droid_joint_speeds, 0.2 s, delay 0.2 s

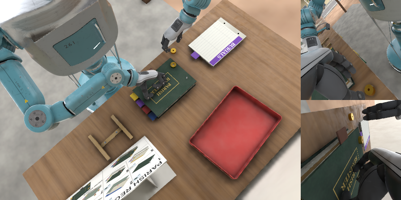R joints 83 10 -85 101 41 -54 -8, 503 126 859, 58 5 -81, -8 100 1, 30, tips 14 16 107, 16 78 107, 6 44 75. L joints 96 85 -89 119 120 -67 -64, 383 303 890, 0 0 -100, 0 100 0, 42, tips 15 -19 125, 24 -75 126, 6 -75 126. Torso joints 212. Base. Camera 806 -39 1711, -32 13 -94, 61 79 -10

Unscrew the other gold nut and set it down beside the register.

[0.00, 0.00, 0.00, 0.00, 0.00, 0.00, 0.00, 0.67, 0.000, 0.000, 0.000, 0.000, 0.000, 0.000, 0.000, 0.000, 0.000, -0.06, -0.48, 0.07, -0.42, 0.16, -0.33, -0.48, 0.57, 0.000, 0.000, 0.000, 0.000, 0.000, 0.000, 0.000, 0.000, 0.000, 0.000, 0.000, 0.000, 0.00]
